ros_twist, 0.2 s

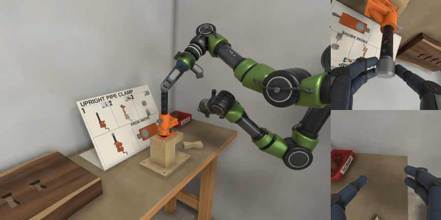R 473 -463 160, -27 -80 -53, -95 32 -1, 66, tips 0 -42 146, 12 41 147, -12 41 147. L 688 -242 342, 61 -7 -79, 11 99 0, 27, tips 0 22 144, 12 -21 145, -12 -21 146. Base. Camera 611 558 528, 9 -94 -33, -100 -10 1

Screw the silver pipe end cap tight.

right_twist: {linear: {x: 0.000, y: 0.000, z: 0.000}, angular: {x: 0.00, y: 0.00, z: 0.00}}
right_gripper: {position: 0.066}
right_thumb: {thumb_x: 0.000, thumb_y: 0.000, thumb_z: 0.000}
right_index: {index_x: 0.000, index_y: 0.000, index_z: 0.000}
right_middle: {middle_x: 0.000, middle_y: 0.000, middle_z: 0.000}
left_twist: {linear: {x: 0.004, y: 0.002, z: 0.000}, angular: {x: 0.00, y: 0.01, z: -1.15}}
left_gripper: {position: 0.012}
left_thumb: {thumb_x: 0.000, thumb_y: 0.000, thumb_z: 0.000}
left_index: {index_x: 0.000, index_y: 0.000, index_z: 0.000}
left_middle: {middle_x: 0.000, middle_y: 0.006, middle_z: 0.003}
cmd_vel: {linear: {x: 0.000, y: 0.000}, angular: {z: 0.00}}
